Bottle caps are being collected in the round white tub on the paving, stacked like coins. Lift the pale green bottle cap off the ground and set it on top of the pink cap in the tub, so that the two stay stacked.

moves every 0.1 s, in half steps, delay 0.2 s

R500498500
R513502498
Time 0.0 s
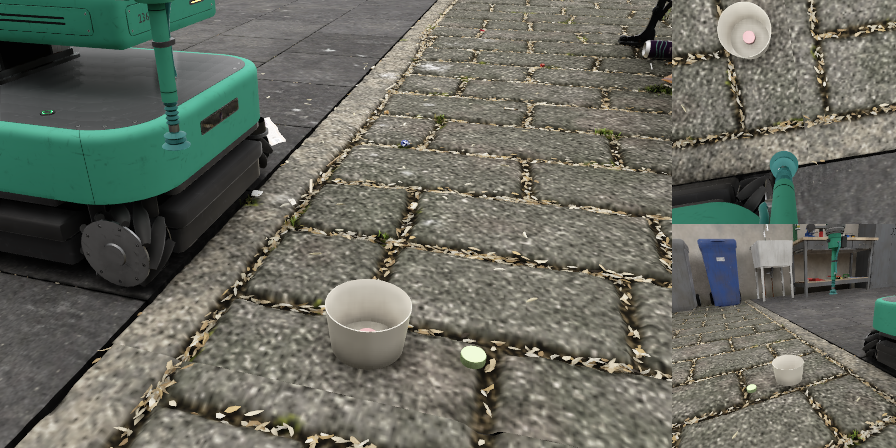C529 R452564411500600500471500404040e425409460

R531510495
R552516491
R569522488
R586526487
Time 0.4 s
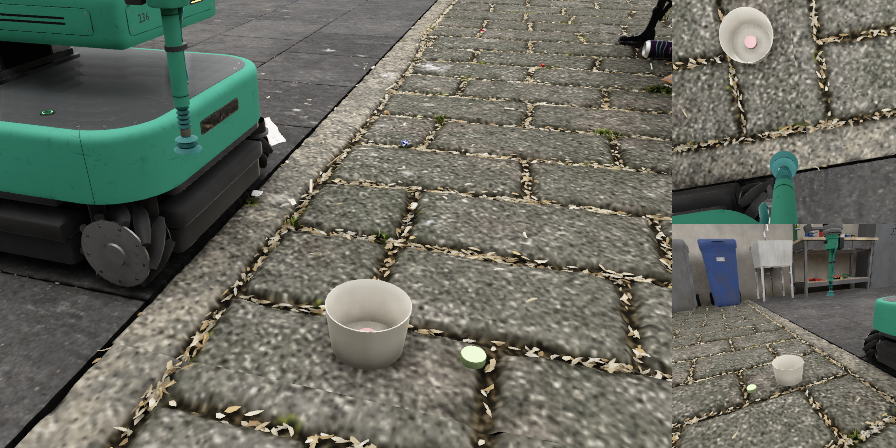C529 R456566411500600500471500404040e427411459

R596530484
R600532483
R600532483
R600532483
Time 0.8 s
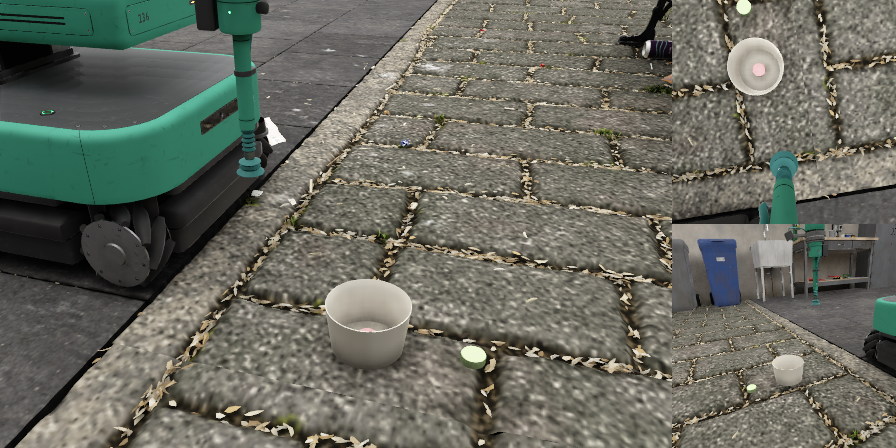C529 R477573408499600500471500404040e439419455

R602532483
R600532483
R601532481
R598538483
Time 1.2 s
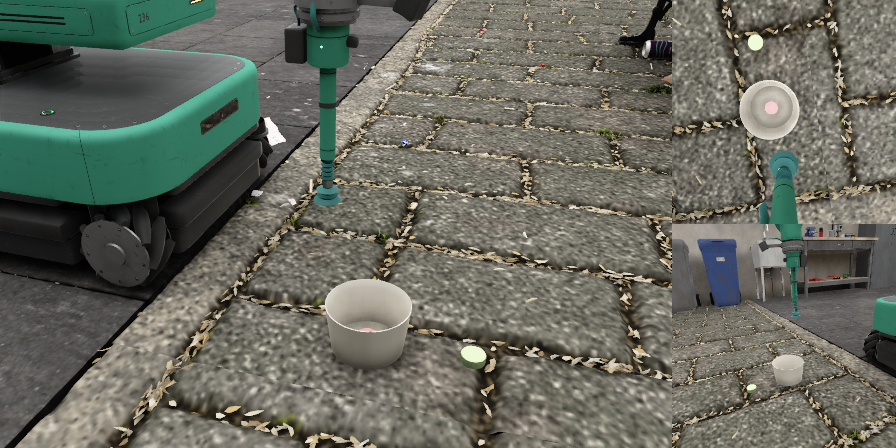C529 R497579405499600501471500404040e453431451

R596542484
R592544486
R582544486
R573546486
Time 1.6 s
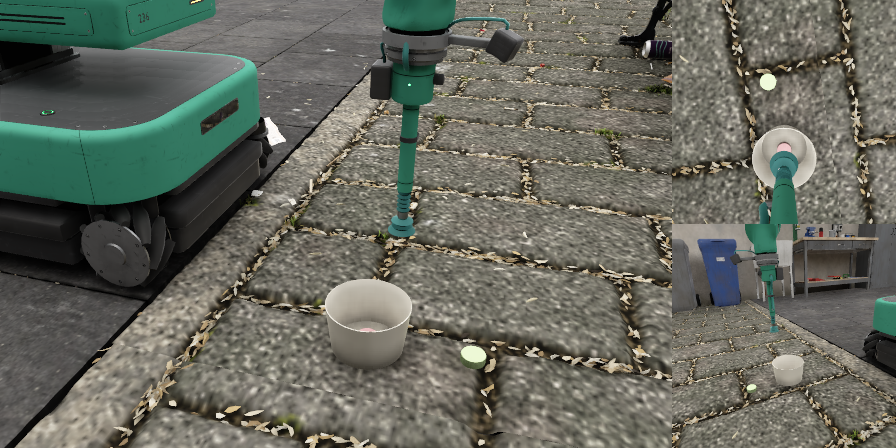C529 R522589402499600501471500404040e465447449

R565546489
R557548490
R548548490
R542548493
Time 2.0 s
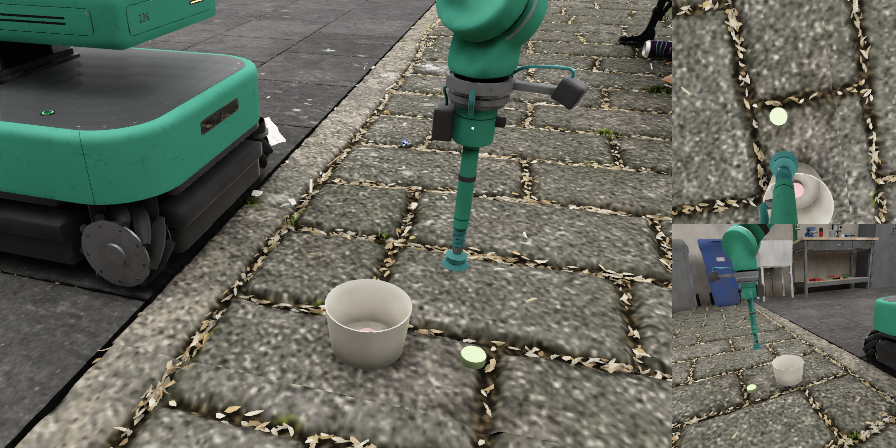C529 R537600400499600501471500404040e475466447

R529538495
R517526497
R511512496
R504506499
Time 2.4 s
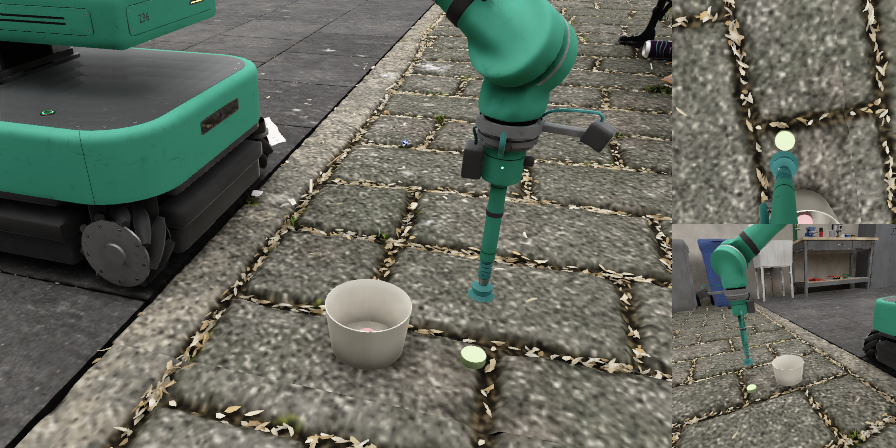C529 R545610398499600500471500404040e479484447

hold
hold
hold
R500498500
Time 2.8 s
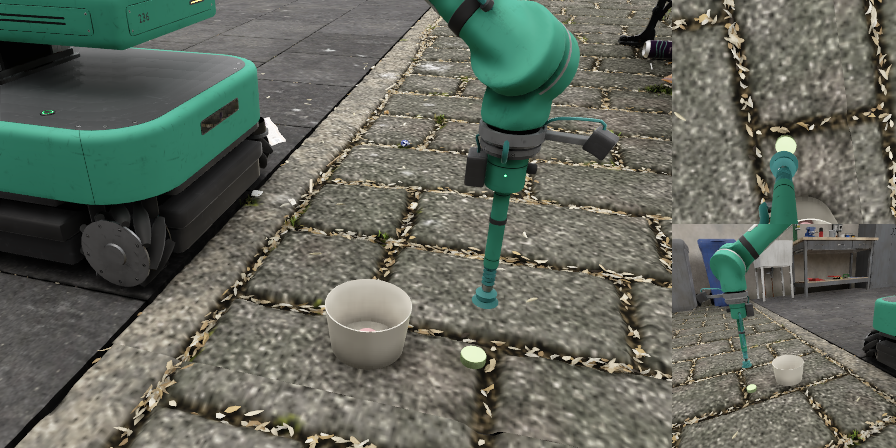C529 R546612398500600500471500404040e479488448

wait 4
R500496500
R500494500
hold
hold
hold
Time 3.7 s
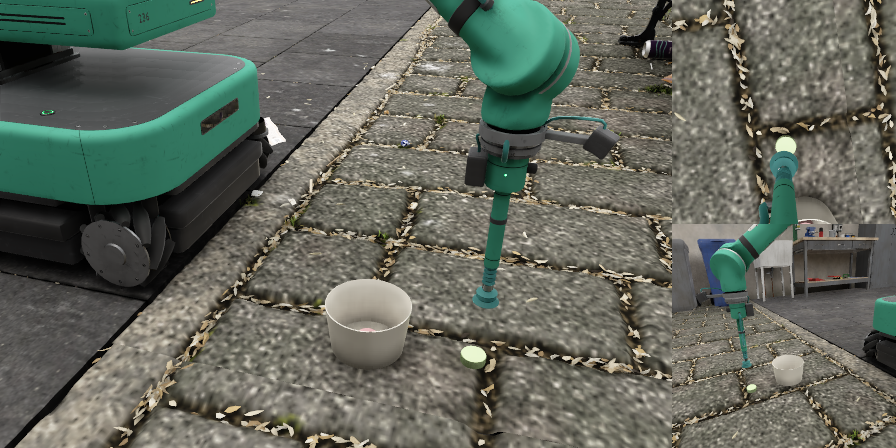C529 R546612398500600500471500404040e479487448

R498516500
R494536499
R492554499
R496558497
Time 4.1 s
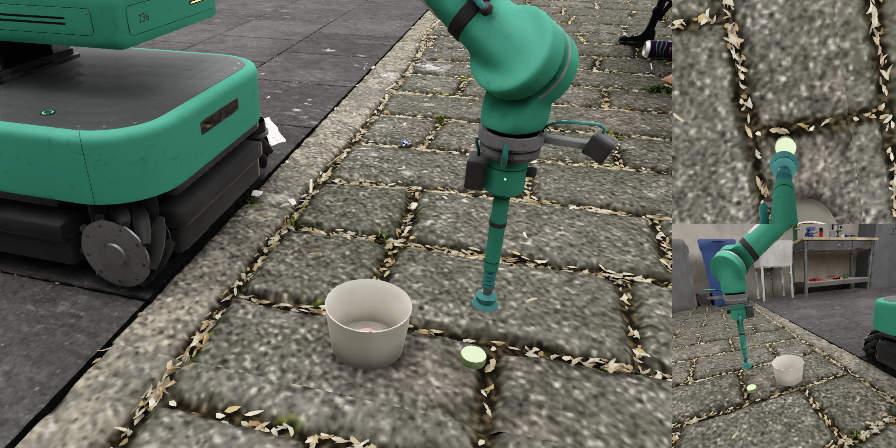C529 R546614398500600500471500404040e479489448

R496560501
R500550500
R500538500
R500530500
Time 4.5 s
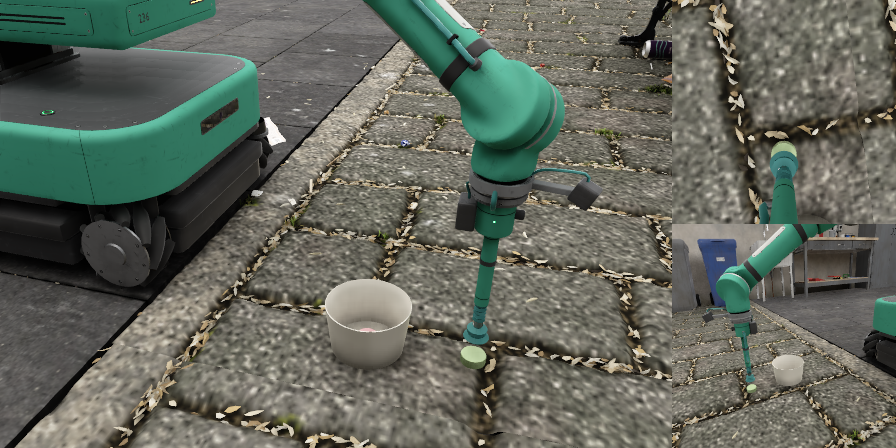C529 R545627398500600500471500404040e478502448

R502518498
R502512500
hold
hold
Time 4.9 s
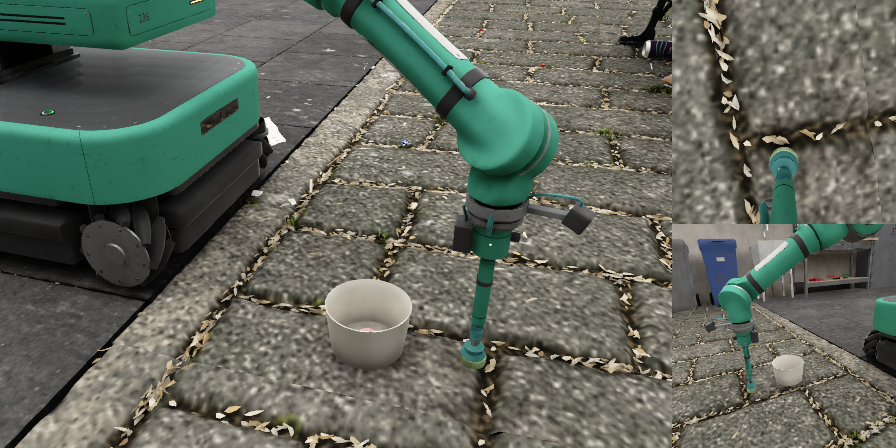C529 R545634398500600500471500404040e476512449

R498498500500500500460
hold
hold
hold
hold
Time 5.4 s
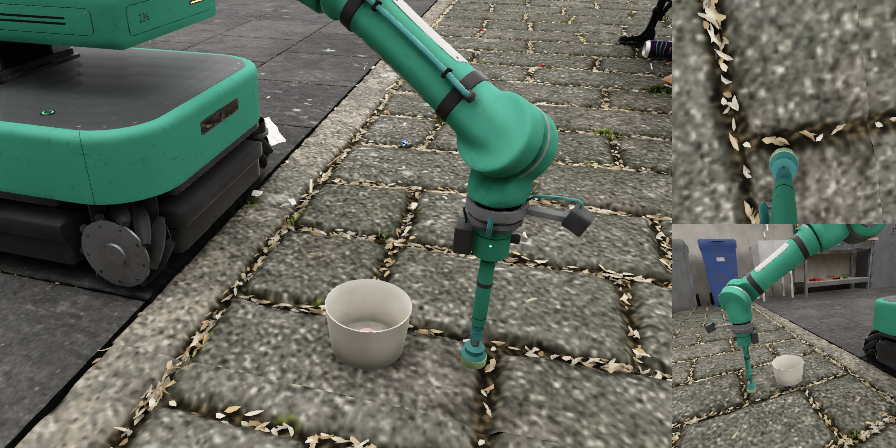C529 R545634398500600500471500404040e476514449

hold
hold
hold
hold
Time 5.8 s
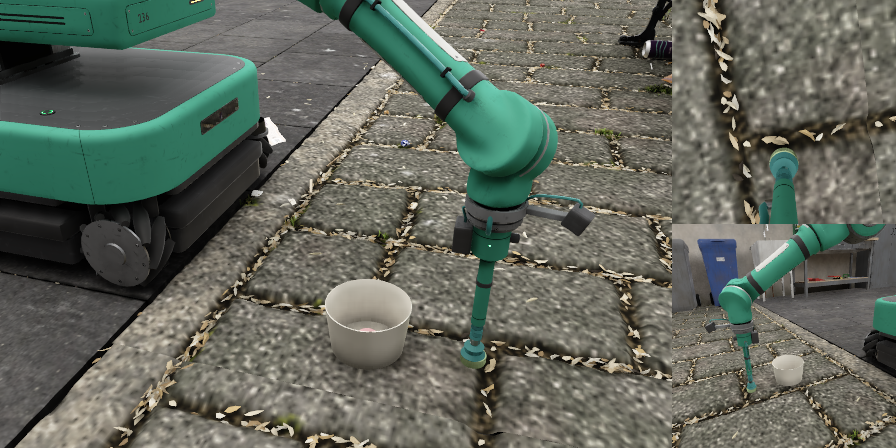C529 R545634398500600500471500404000e476514449

hold
R502502500
hold
R500502500
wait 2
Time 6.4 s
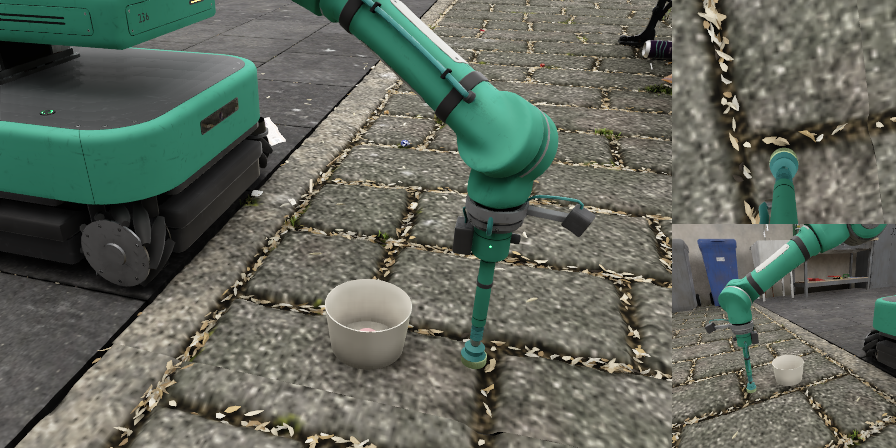C529 R545634398500600500471500404000e476515449

R500488498
R500474500
R498456500
R493446503
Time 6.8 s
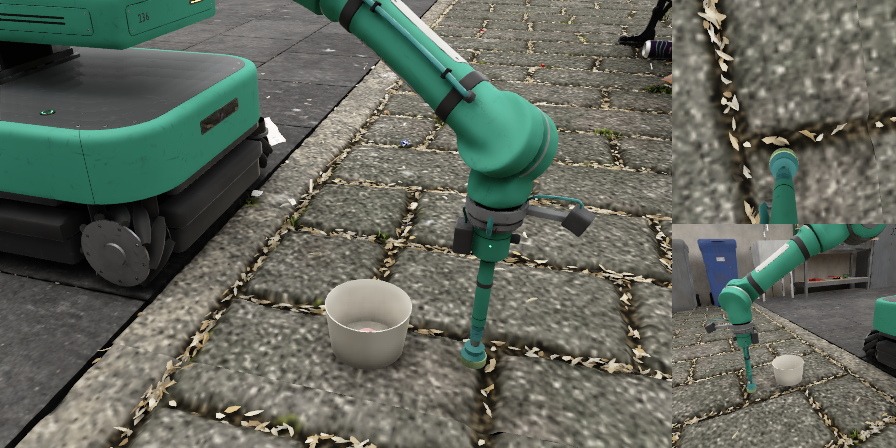C529 R545634398500600500471500404000e476513449

R487440504e510400490
R479440506
R474444508
R476452508
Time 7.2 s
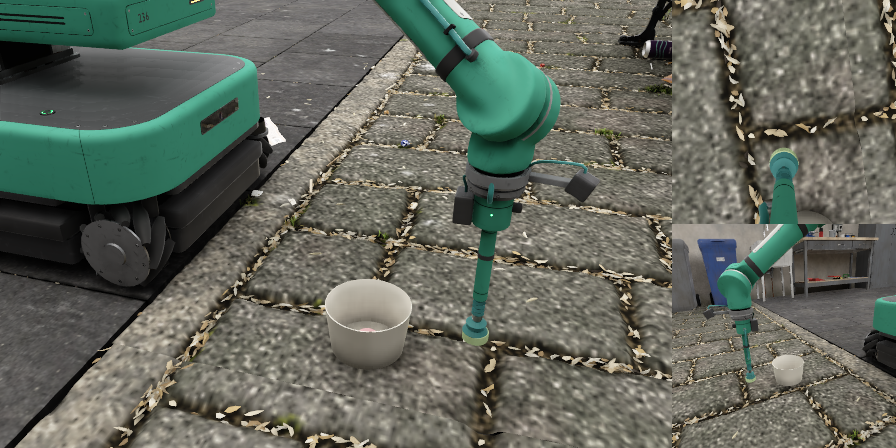C529 R544622398500600500471500404000e478494447

R478470508
R489486504
hold
hold
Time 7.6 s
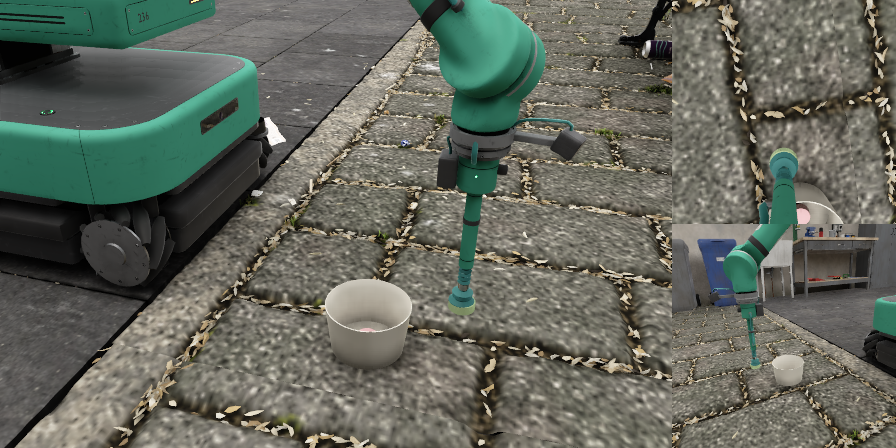C529 R539612400500600500471500404000e477478446

hold
R485490504
R466480508
R447472513
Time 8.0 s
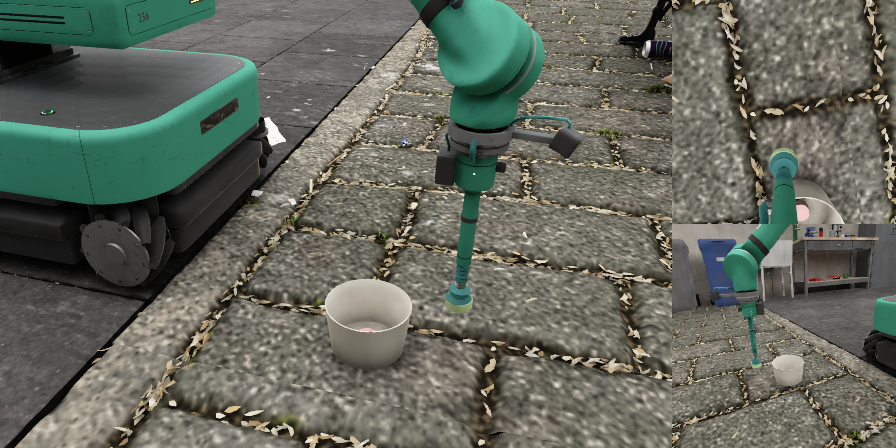C529 R538612400500600500471500404000e477478446

R434472517
R430476518
R430484518
R438492518
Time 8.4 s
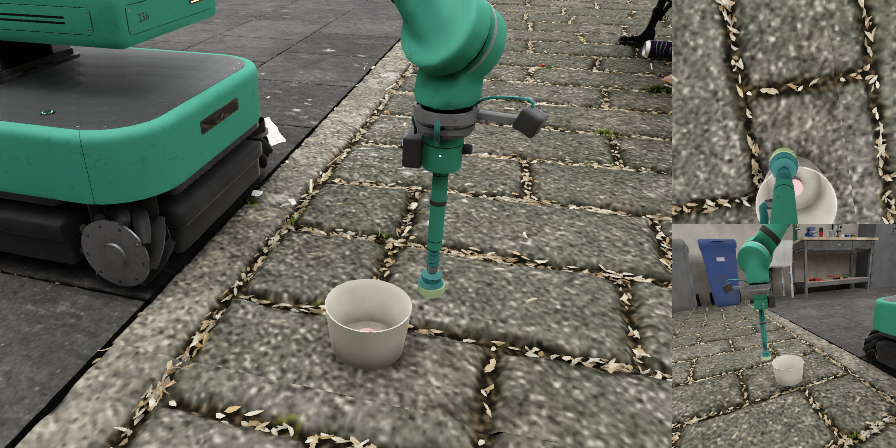C529 R527607402501600500471500404000e473464446

R451498514
R466502510
R479502504
R487502502
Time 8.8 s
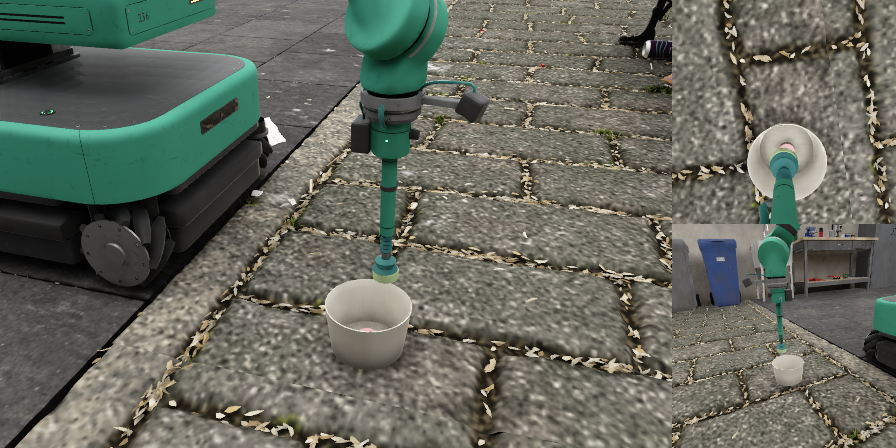C529 R514605406500600500471500404000e468454446

R494500501
hold
R500500500
hold
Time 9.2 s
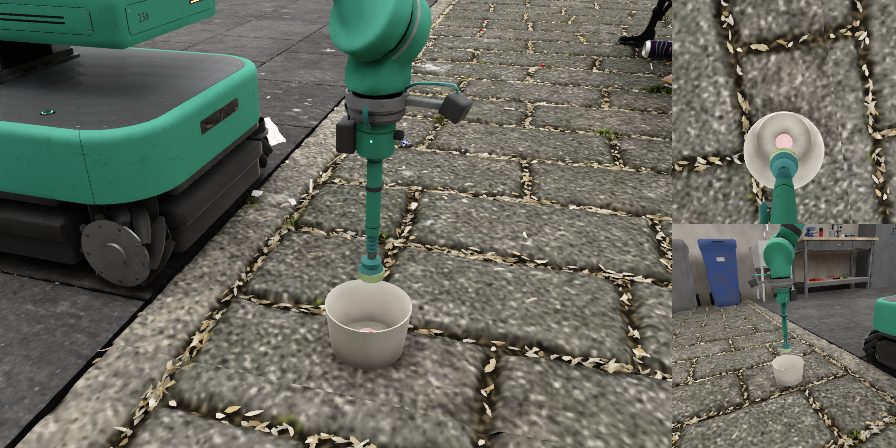C529 R511605406500600500471500404000e466453446

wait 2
R500518500
R498540500
R498560502
R498568502
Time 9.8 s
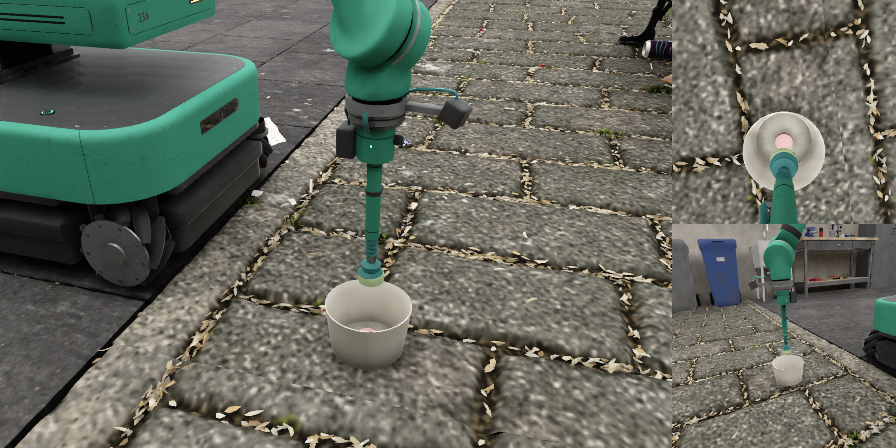C529 R510608406500600500471500404000e467454445

R498564502
R500554500
R500544500
R500536500
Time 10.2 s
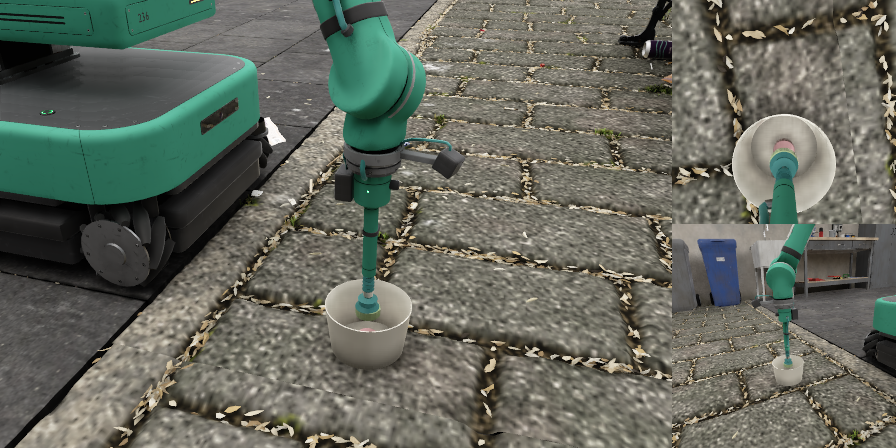C529 R510622406499600500471500404000e469465443

R500524498
R500514498
R500506500
R500504502
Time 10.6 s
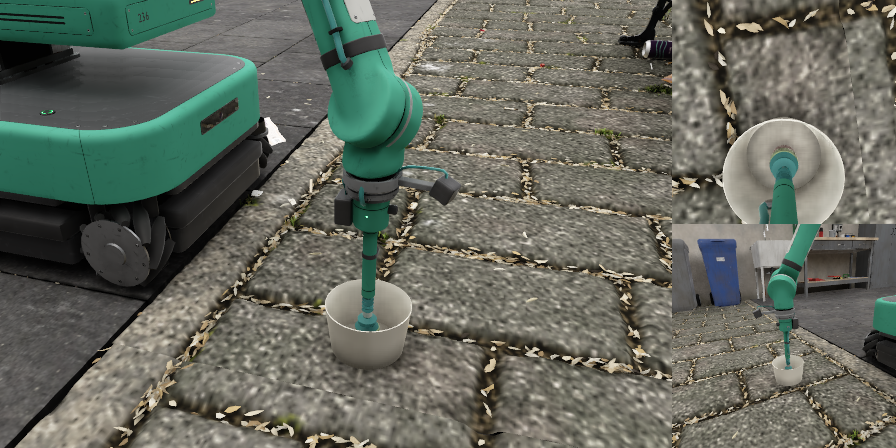C529 R510629406500600500471500404000e470472442

hold
R500500500
hold
hold
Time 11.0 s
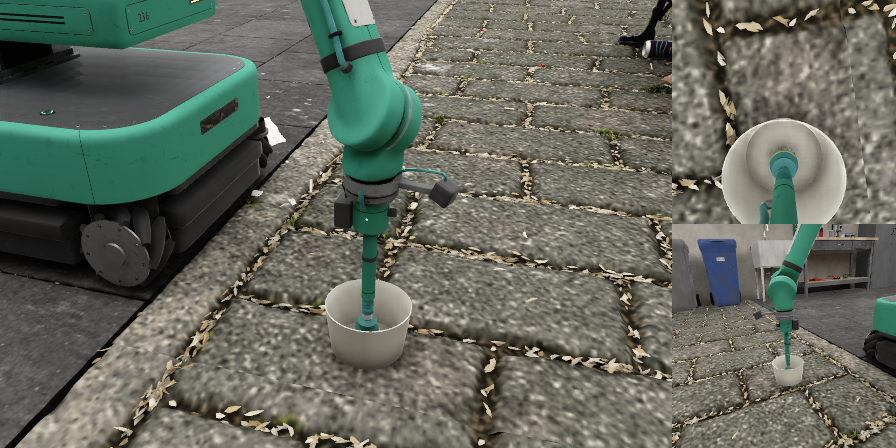C529 R510630406500600500471500404000e470473442

R500500500500500500530
hold
hold
hold
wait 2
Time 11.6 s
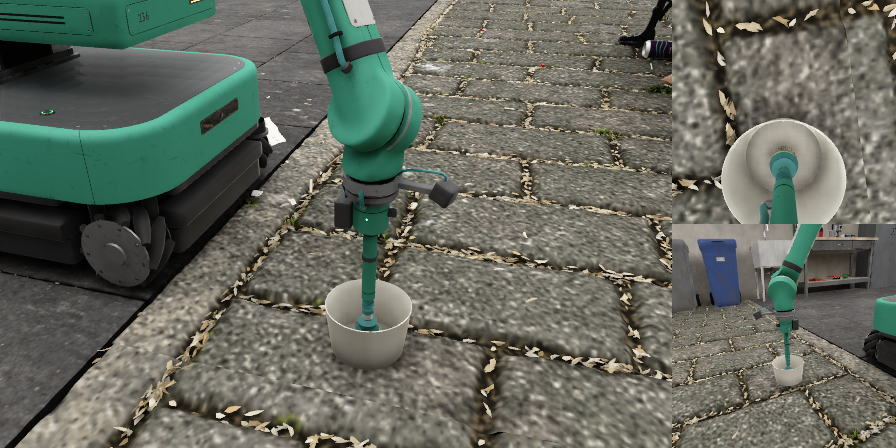C529 R510630406500600500471500404040e470473442

R500496500
R500490500
R500484500
R500476500
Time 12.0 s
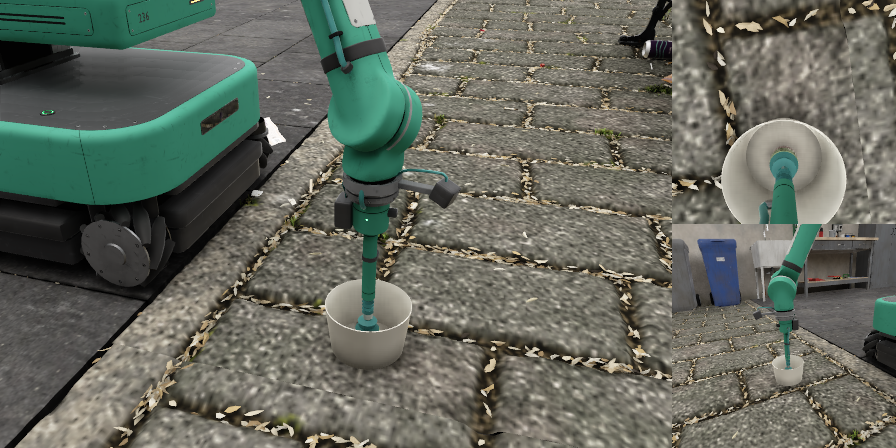C529 R510630406500600500471500404040e470473442

R500462500
R500448500
R500436500
R500426500
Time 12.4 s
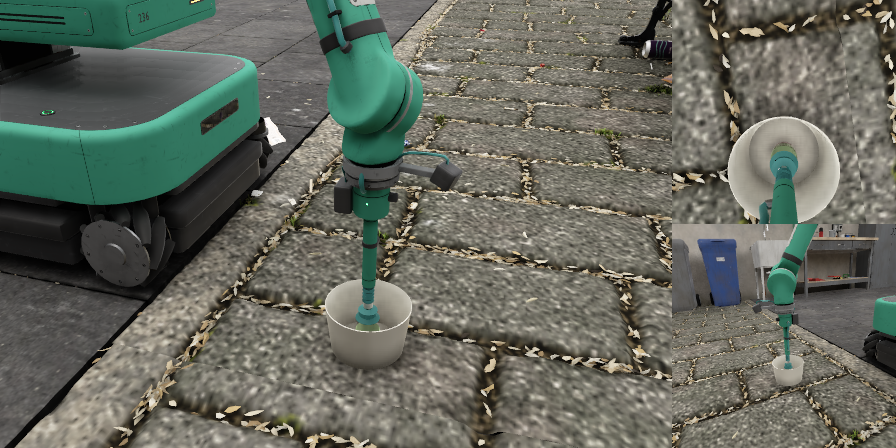C529 R510623406500600500471500404040e469468443

R500426500
R500434500
R500446500
R500458500
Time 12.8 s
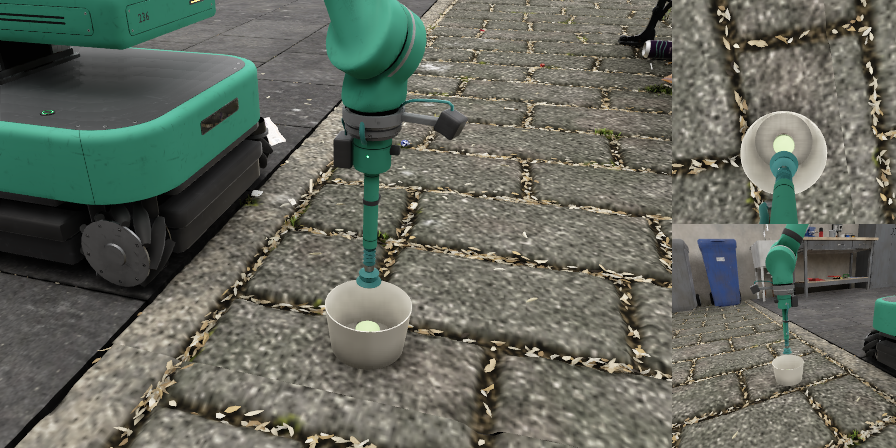C529 R510610406500600500471500404040e467456445

R500472500
hold
R500496500
hold
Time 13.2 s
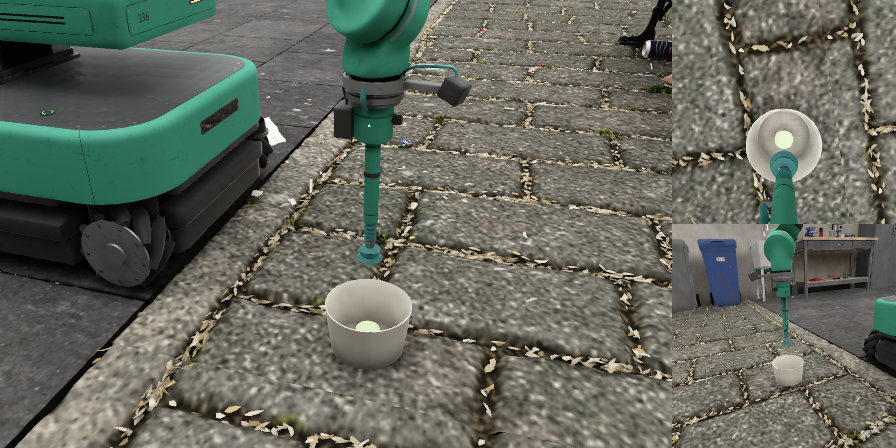C529 R510601406500600500471500404040e465449447

hold
hold
hold
R500496500
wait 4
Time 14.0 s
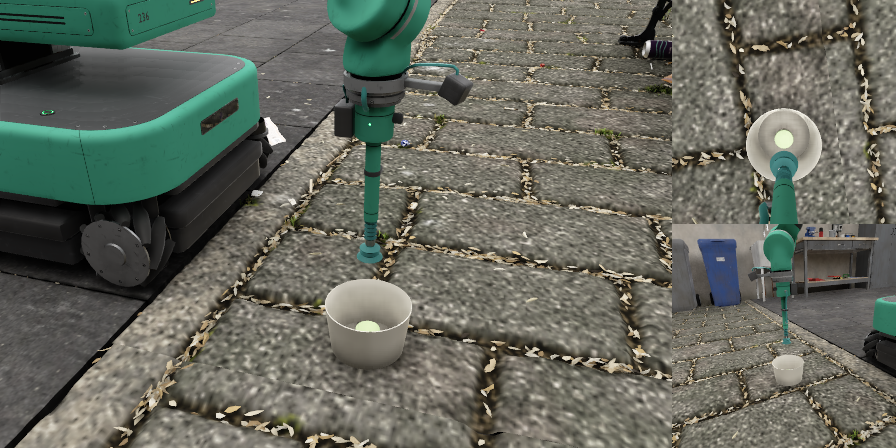C529 R510600406500600500471500404040e465449447

hold
hold
hold
hold
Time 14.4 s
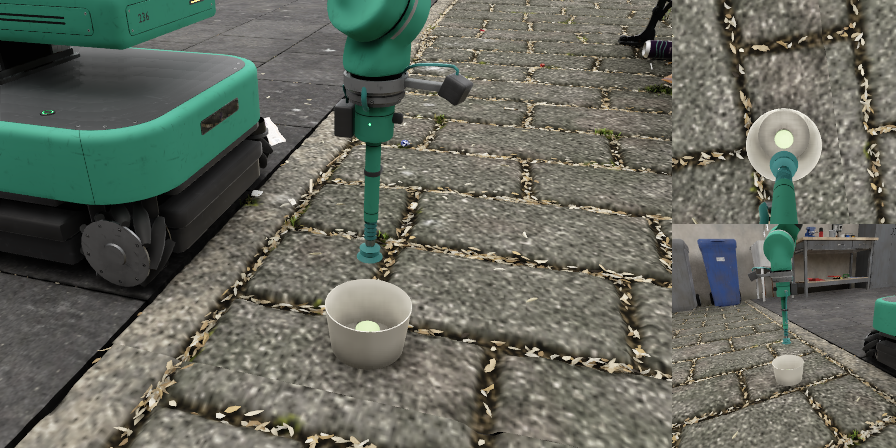C529 R510600406500600500471500404040e465449447

hold
hold
hold
hold
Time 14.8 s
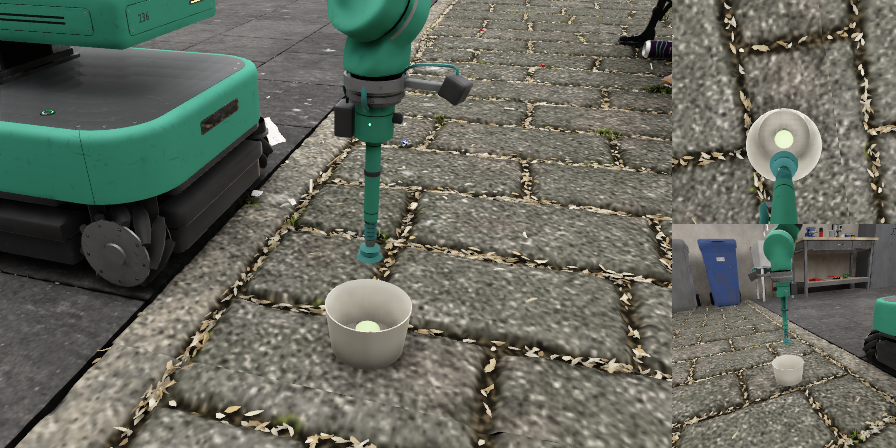C529 R510600406500600500471500404040e465449447

done
